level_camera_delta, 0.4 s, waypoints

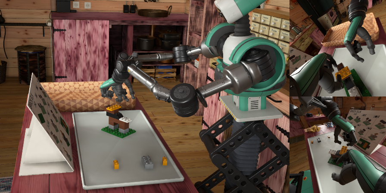R -46 578 1703, 51 79 -35, -58 2 -81, 17, tips 15 24 125, 16 70 126, 6 43 74, -10 40 66, -21 39 60. L -115 566 1609, 8 99 10, 76 0 -65, 15, tips 17 -26 106, 17 -67 108, 7 -44 73, -10 -41 62, -22 -40 57. Base. Camera 711, 1 32 95, 100 -4 0

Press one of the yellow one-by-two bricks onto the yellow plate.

R500500500500500500501t500501500i500500500m500500500r500500500l500500500 L500500500500500500503t501502504i499495506m500500500r500500503l500501502 B500500500
